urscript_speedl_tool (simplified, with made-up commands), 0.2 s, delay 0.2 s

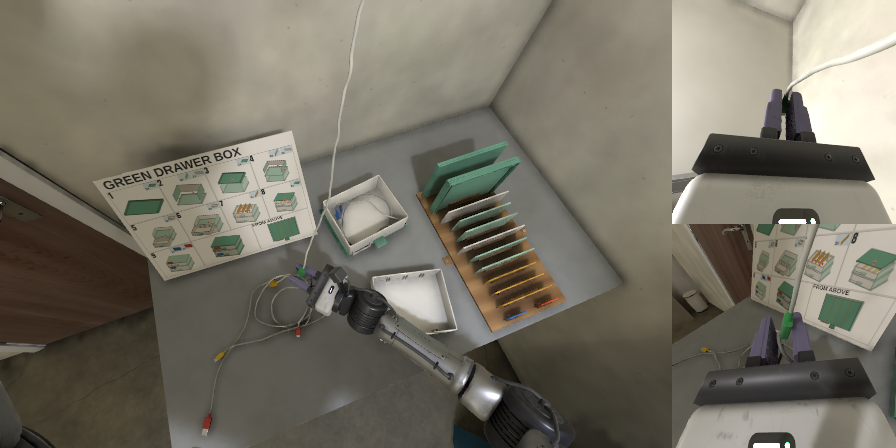R -86 683 178, -89 2 46, 46 0 89, 20. L 58 -350 355, 64 -59 50, -43 26 86, 10. Base. Head 17 66. Camera 802, 0 91 41, 100 0 0

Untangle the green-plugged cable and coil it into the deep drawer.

right: speedl(in_tool([0.078, 0.045, -0.001, 0.00, 0.00, 0.00]), a=5)
right: rq_move(174)
left: speedl(in_tool([-0.002, -0.001, 0.001, 0.00, 0.00, 0.00]), a=5)
left: rq_move(255)
set_base([0.000, 0.000, 0.00])
set_head([0.00, 0.00])
